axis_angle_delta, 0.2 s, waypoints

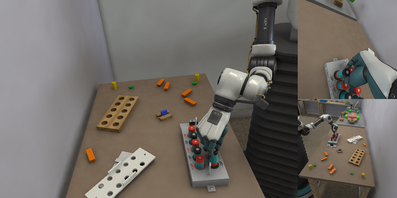R 553 -212 98, -3 0 -100, 97 -26 -2, 11, tips 15 29 125, 15 63 125, 7 45 63, -10 43 56, -22 41 51. Base. Camera 1097 -84 667, -70 -45 -55, -48 87 -10

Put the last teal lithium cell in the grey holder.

position: 0.0 0.0 -1.0; rotation: -0.29 0.95 0.06 0.1; gripper: 0.0; thumb: 0.2 1.6 -0.4; index: 0.2 -1.5 -0.4; middle: 0.0 0.0 0.0; ring: 0.0 0.0 0.0; little: 0.0 0.0 0.0
base: 0.0 0.0 0.0
